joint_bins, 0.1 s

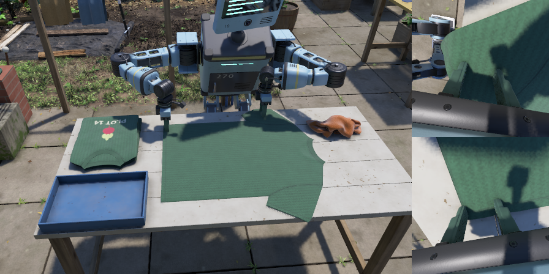R joints 121 80 -91 129 -92 88 -41, 391 -365 815, 0 0 -100, 100 0 0, 44. L joints 125 36 -95 143 87 -87 16, 311 123 817, 1 0 -100, 100 -1 1, 44. Torso joints 307. Base. Camera 1715 -284 1798, -78 6 -63, 8 100 0

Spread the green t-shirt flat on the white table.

128 128 128 128 128 128 128 91 128 128 128 128 128 128 128 101 128 128 128 128
